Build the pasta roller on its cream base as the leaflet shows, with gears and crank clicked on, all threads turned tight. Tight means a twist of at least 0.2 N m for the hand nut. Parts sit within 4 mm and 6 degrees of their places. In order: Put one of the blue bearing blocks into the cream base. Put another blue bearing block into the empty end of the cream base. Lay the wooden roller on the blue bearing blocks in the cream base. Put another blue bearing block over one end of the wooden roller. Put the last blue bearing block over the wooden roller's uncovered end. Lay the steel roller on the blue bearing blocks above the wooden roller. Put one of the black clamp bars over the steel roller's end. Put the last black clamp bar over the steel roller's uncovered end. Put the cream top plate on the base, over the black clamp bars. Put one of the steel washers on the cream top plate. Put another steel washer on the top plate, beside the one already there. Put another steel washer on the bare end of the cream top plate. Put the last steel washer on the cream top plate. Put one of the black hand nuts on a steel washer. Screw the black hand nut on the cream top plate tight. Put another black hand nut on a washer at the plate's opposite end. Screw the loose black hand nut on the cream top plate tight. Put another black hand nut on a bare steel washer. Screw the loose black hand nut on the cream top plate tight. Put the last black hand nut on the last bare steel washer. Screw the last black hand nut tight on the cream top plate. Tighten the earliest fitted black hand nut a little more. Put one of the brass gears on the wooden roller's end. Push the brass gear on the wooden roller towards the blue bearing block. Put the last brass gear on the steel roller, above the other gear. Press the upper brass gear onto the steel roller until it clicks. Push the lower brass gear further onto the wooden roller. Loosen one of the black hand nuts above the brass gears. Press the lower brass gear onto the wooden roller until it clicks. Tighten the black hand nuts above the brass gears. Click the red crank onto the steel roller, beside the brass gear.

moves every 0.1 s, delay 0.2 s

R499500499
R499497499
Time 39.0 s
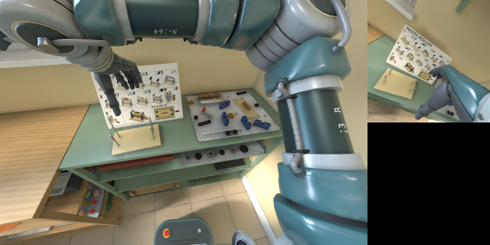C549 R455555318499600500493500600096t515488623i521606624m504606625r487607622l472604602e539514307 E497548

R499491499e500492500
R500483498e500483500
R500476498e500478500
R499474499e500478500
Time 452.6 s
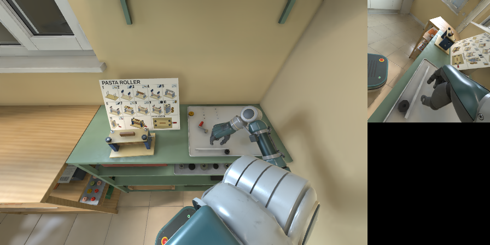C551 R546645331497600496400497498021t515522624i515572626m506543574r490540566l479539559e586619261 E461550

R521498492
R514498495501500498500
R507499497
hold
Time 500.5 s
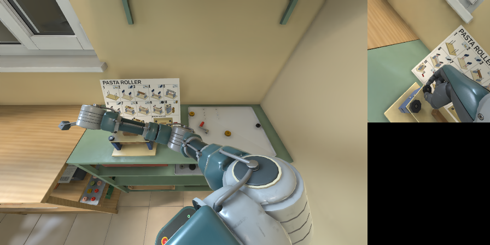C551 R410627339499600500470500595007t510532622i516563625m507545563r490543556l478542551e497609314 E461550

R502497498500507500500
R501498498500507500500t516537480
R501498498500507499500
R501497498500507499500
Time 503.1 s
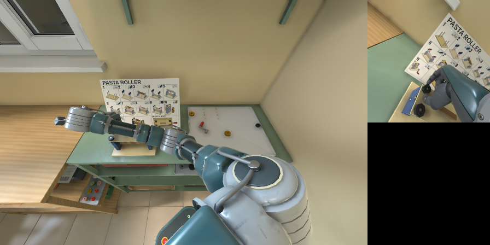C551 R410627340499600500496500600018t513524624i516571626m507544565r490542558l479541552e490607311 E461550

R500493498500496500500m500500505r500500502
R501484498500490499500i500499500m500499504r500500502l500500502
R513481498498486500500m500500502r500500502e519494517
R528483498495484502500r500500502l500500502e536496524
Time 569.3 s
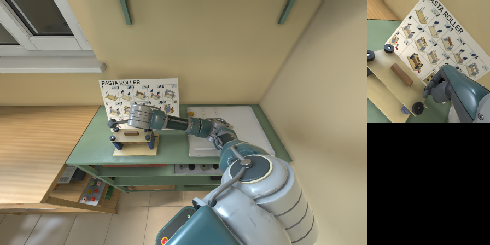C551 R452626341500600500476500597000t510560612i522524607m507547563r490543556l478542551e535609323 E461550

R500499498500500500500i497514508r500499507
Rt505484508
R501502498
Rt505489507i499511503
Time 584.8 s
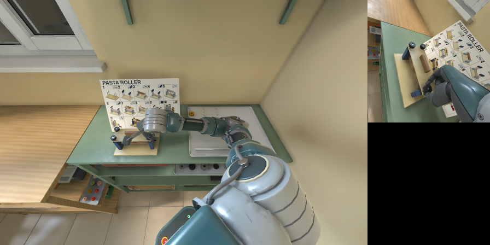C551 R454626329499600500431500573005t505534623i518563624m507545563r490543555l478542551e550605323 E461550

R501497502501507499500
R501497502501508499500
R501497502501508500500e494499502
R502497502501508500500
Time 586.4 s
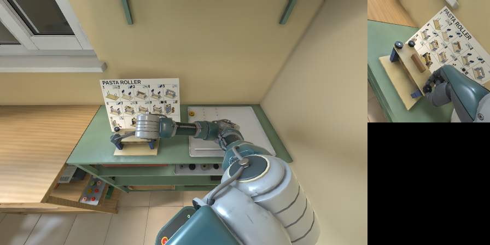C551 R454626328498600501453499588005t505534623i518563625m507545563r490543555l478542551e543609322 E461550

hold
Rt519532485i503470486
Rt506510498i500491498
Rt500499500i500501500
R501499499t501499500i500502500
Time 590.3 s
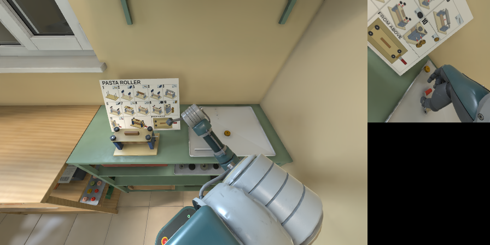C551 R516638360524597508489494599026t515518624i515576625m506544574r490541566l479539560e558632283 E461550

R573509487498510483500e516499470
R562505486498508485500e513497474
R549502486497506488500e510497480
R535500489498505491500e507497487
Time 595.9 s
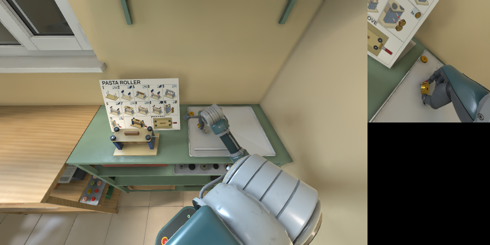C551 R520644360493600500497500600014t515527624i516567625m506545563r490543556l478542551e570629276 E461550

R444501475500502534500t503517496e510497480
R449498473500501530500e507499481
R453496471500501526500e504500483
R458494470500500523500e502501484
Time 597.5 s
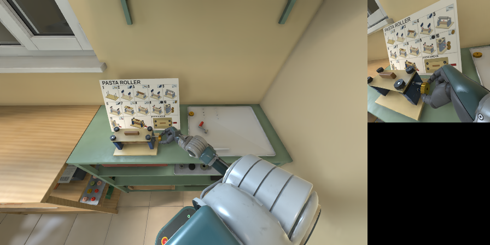C551 R470641336418557499499500600014t516527624i516567625m506545563r490543556l478542551e573629261 E461550

R494505499
hold
hold
hold
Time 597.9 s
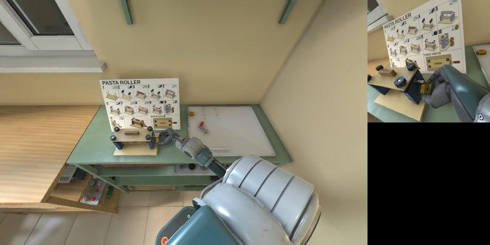C551 R467644336418557499499500600014t516527624i516567625m506545563r490543556l478542551e570631260 E461550

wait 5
R499500500
R499502500500500501500
R498504501500500502500
R498505501
R497504500500500501500
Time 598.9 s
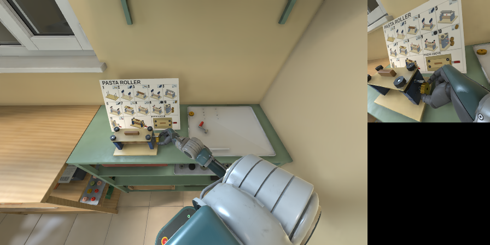C551 R467645336418557499499500600014t516527624i516567625m506545563r490543556l478542551e570631260 E461550

R496501499
R495500499
R496499499
R496499499
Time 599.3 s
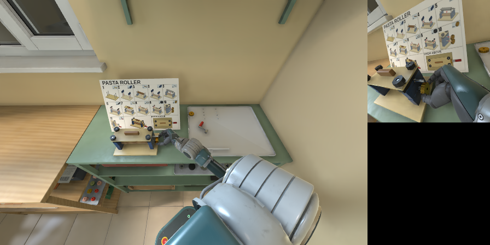C551 R465646337417555499499500600014t516527624i516567625m506545563r490543556l478542551e569632260 E461550

R496499499
R495500499
R495499499
R496499499
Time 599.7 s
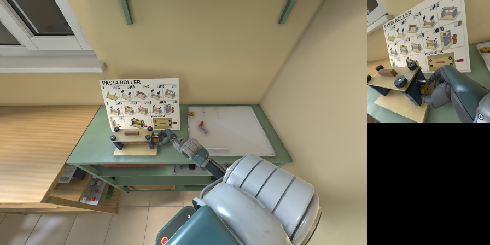C551 R464646337417556499499500600014t516527624i516567625m506545563r490543556l478542551e567633260 E461550

hold
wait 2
Rt501517495
hold
R501499499
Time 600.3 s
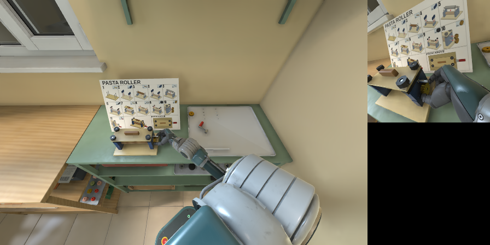C551 R462646337417555499499500600014t516527624i516567625m506545563r490543556l478542551e566634260 E461550

hold
hold
Rt502516496i502485496
Rt501508498i501493498
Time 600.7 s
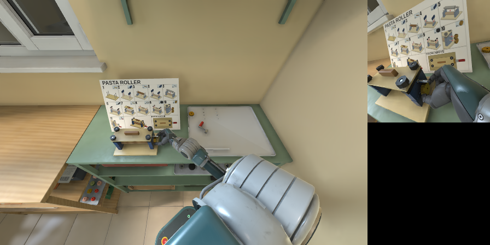C551 R463646337417556499499500600014t515527624i516567625m506545563r490543556l478542551e566633260 E461550

Rt500499500i499500500
Ri500501500
Rt500498500i500501500
Rt500498500i500502500
Rt500497500i500503500
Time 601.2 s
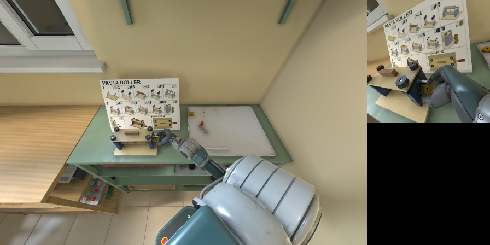C551 R463646337417555499499500600017t515525624i516569625m506545563r490543556l478542551e566633260 E461550

Rt500495500i500504500m500499505r500498504l500499501
Rm500500506r500499504l501498505
Rm500500506r500497504l500499504
Rm500500506r500499505l500499503
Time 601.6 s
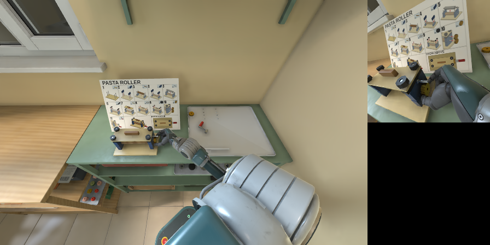C551 R463646337417555499499500600022t514521624i516573625m506544566r490542558l478541552e566633260 E461550

R505499499m500499505r500499505l500500502
R512497499500501500500t500501500i499500500m500499504l501499505
R512496499t500507500i499494500m500500502r500500503
R506498498t501512500i500489500
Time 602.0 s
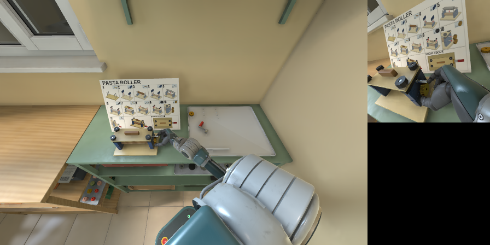C551 R464645337417556499499500600024t514520624i516574625m506544573r490540564l478540556e567633260 E461550

Rt501512500i501488500
Ri501491500
Rt501513496i502486495m500500499r500500499l500500499
Rt499500500i500498500m499500500r500501500
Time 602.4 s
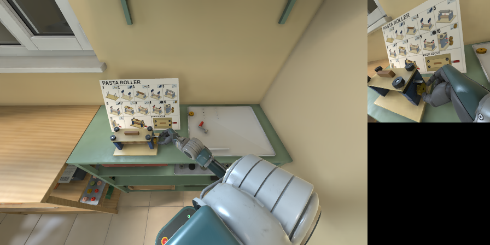C551 R467645337417555500500500600007t515531624i516563626m506544574r490540566l479539560e569632259 E461550

Rt499500500i500499500m499500500r500501500
Rt502517493i503484493m500500498r500500498l500500499
Rt500499501i500501501m501500500r500499500l500500501
Rt501505499i500496499l501500500
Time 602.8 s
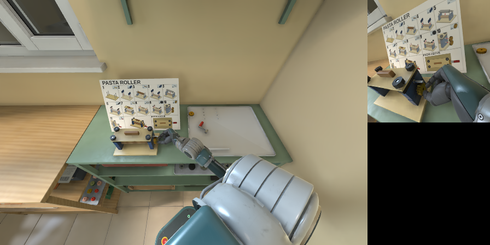C551 R467645337417555500500500600000t515535623i516557625m506544574r490541566l479539559e569632259 E461550

Rt500497501i498503501m500500497r500500497l501500497
Rt500503499i500497499m499500500r500501500l501500500
Rt499496502i499505502m500500501l500500501
Rm500500502r500500502
Rm500500501
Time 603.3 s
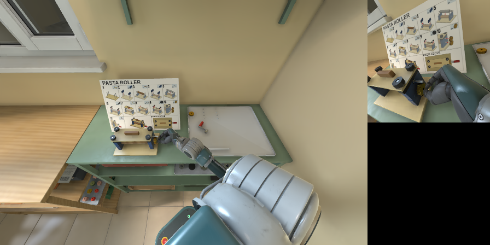C551 R467645337417555500500500600000t516539623i517553624m506544572r490540564l479539557e569632259 E461550

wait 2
R499499499
R498499499
R496499499
R495500500
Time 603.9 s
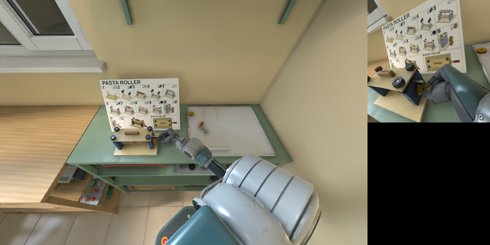C551 R467645337417555500500500600000t515536625i516557626m506544574r490540566l479539559e569632259 E461550

R494500500
R494500499
R500500499
Rt501501499
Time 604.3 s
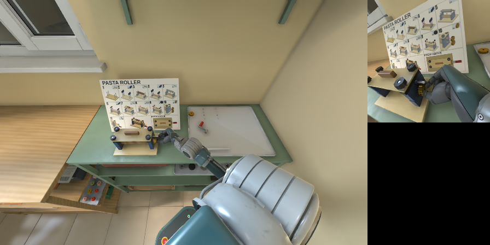C551 R465645337417555500500500600000t515535625i516557625m506544574r490540566l479539559e568633260 E461550

Ri500501500
hold
hold
hold
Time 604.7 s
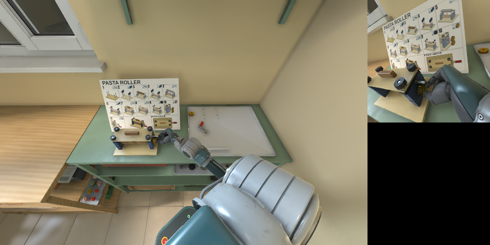C551 R465645337417555500500500600000t515536624i516557625m506544574r490540566l479539559e568633260 E461550

R493501498
R487503498
R484505498t500500501
R481505498t501503499i500498499
R482505498t502509498i501493498m500500497r500500498l500501498
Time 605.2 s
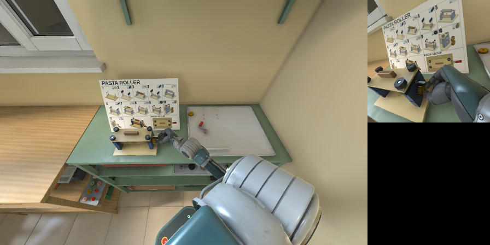C551 R464645337417556500500500600000t514536624i516557625m506544574r490540566l479539559e565633260 E461550

R485504497t504514495i502489496r500500497l501500497
R497501496t504515495i502488496m500500497l501500497
R508498494t501495502i499506503m500500502r500500502l500500502
R508497496i499507502r500500502l500500502
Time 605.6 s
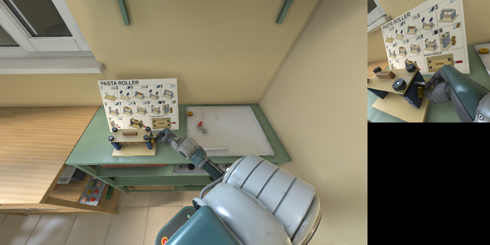C551 R461645338417556501501499600000t514541623i517552623m506544572r490540564l479539558e562635259 E461550

R505498499i499506502
Rm500500501r500500501l500500501
Ri499500500
Ri500499500
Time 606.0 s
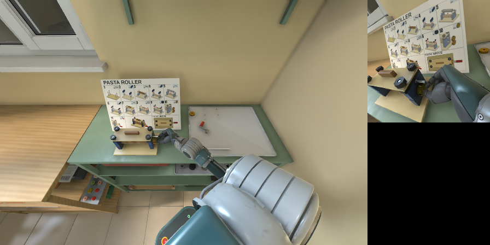C551 R466645337417555500500500600000t515537624i516558626m506544574r490540565l479539559e568632259 E461550

hold
R500500499
R501500499
hold
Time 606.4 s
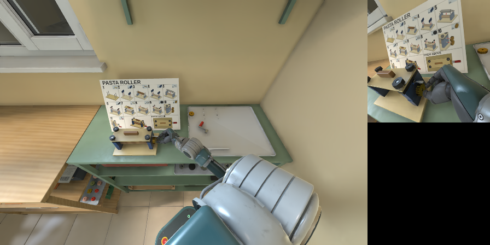C551 R466645337417555500500500600000t515536625i516558626m506544574r490540566l479539560e568632259 E461550

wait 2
R499500499
R497500499
R496499499
R495499499
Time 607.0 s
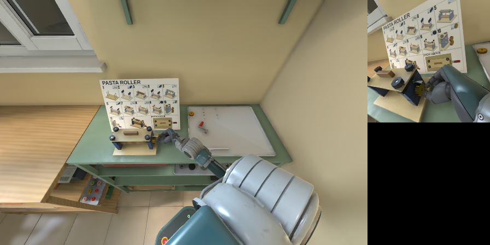C551 R466645337417555500500500600000t515536625i516558626m506544574r490540566l479539560e569632259 E461550

R494500499
R494500499
R495500499
R500500499
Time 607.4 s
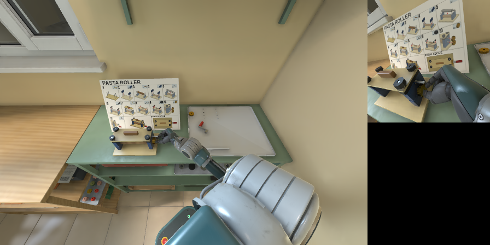C551 R464645337417555500500500600000t515536625i516558626m506544574r490540566l479539560e567633259 E461550

Ri500500499
hold
hold
hold
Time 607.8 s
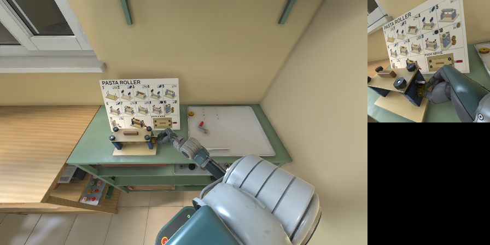C551 R464645337417555500500500600000t515536625i516557626m506544574r490540566l479539560e566633259 E461550

hold
R491502499
R483504499
R478506498i500502501
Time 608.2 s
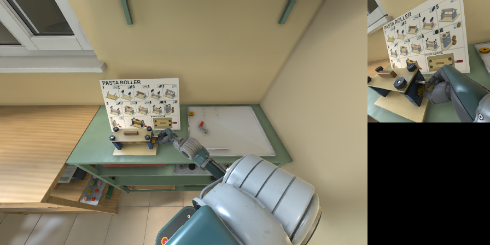C551 R464645337417555500500500600000t515536625i516557625m506544574r490540566l479539560e566633259 E461550

R475507497t503500500
R476507497i499504502
R481506496i499506503
R497502496t505501500i499507503
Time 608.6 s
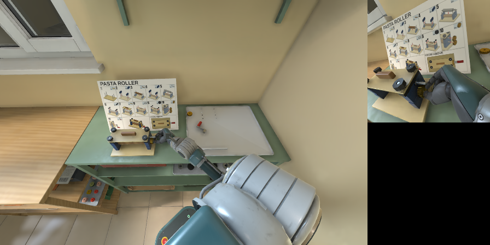C551 R459645338417556501501499600000t512535625i517554624m506544574r490540566l479539560e559635260 E461550

R511499495i499508503
R512497497t504499500i499506502
Rt501499500i500502500
R503499500t498500500i500498499
